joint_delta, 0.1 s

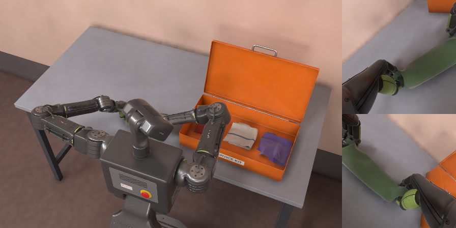R joints 96 0 -111 107 51 -77 113, 403 106 15, 0 5 -100, 100 10 1, 0, tips 19 43 121, 20 61 124, 2 49 125, -12 52 122, -28 86 110. L joints 68 84 -84 124 54 -47 49, 420 318 15, 0 -7 -100, -99 11 -1, 0, tips 19 -42 123, 22 -59 126, 3 -47 123, -12 -49 121, -27 -87 110. Torso joints 334. Base. Camera -748 -467 1562, 61 27 -74, 39 -92 -2

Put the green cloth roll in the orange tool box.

R498499499497499503499500t501527485i500485495m503487494r500499500l500499500 L499498499499501501500501t501469482i498523490m502506497r500500500l500501500 B500500500
